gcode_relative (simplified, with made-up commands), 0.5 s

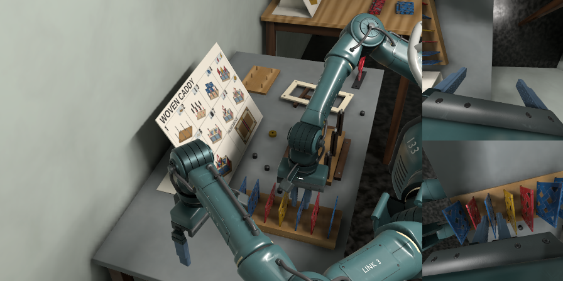R 335 103 84, 1 -1 -100, 98 21 0, 19. L 418 398 215, 0 0 -100, 0 100 0, 110. Base. Camera 31 855 954, 46 -62 -63, -83 -55 -8

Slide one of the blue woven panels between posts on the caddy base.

T1 G91 G1 X-0.2 Y0.0 Z-5.2 A0.0 B0.0 C0.0 S0.0
